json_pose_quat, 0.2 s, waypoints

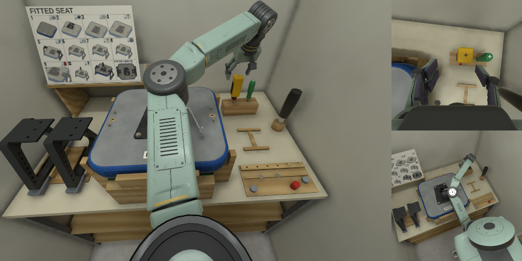R 892 -239 984, 42 0 -91, 8 -100 4, 81. Base. Head -4 47. Camera 236 -6 1328, 68 -5 -73, -7 -100 0
{"arm": {"position": [0.892, -0.239, 0.984], "rotation": [0.010, 0.976, 0.043, 0.214], "gripper": 0.081}, "base": [0.000, 0.000, 0.000], "head": [-0.069, 0.820]}

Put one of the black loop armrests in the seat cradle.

{"arm": {"position": [0.869, -0.192, 0.999], "rotation": [0.024, 0.975, 0.113, 0.189], "gripper": 0.120}}
